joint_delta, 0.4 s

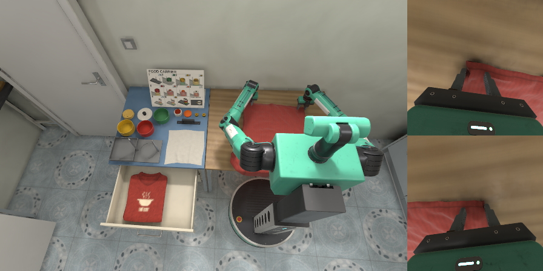R joints 46 23 -50 67 46 -89 30, 680 -221 199, 0 0 -100, 1 -100 0, 44. L joints 49 15 -48 58 43 -89 28, 708 181 201, -1 0 -100, 0 -100 0, 44. Torso joints 745. Base. Camera -301 405 1625, 45 7 -89, 6 -100 -5

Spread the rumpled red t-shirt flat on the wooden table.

R498498499495497506499500 L498498499495497506498500 B500500500
